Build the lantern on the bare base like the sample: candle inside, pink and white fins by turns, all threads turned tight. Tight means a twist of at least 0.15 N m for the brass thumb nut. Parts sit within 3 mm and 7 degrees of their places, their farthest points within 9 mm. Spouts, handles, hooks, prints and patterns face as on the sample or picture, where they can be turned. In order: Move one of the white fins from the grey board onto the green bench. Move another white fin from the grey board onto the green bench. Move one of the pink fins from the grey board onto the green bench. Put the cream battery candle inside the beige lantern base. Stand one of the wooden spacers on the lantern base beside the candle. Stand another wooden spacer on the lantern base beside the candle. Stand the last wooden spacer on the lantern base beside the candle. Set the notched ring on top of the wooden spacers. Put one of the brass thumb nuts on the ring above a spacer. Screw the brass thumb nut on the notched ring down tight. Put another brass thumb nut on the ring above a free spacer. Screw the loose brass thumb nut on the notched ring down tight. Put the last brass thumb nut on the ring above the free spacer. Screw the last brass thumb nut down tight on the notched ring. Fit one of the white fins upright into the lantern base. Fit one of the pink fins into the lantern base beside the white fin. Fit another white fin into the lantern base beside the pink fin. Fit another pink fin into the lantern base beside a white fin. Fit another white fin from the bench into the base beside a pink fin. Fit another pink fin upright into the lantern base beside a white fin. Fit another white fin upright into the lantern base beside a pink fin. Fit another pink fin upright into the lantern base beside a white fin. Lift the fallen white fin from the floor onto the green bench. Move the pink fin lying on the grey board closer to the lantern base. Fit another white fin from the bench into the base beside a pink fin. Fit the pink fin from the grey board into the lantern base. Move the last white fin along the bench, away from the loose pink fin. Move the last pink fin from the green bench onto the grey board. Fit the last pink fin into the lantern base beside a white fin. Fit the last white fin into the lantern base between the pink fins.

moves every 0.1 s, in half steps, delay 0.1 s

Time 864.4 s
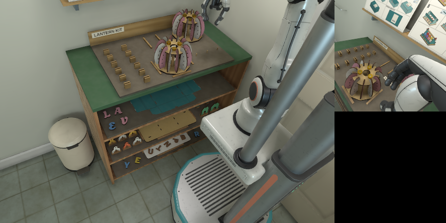C549 R563643534485596478418500558040t521536677i533597678m509597678r486557594l470555585e604562432

hold
hold
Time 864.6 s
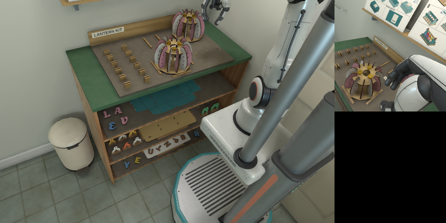C549 R563643534485596478418500558040t521536677i533597678m509597678r486557594l470555585e604562432

done
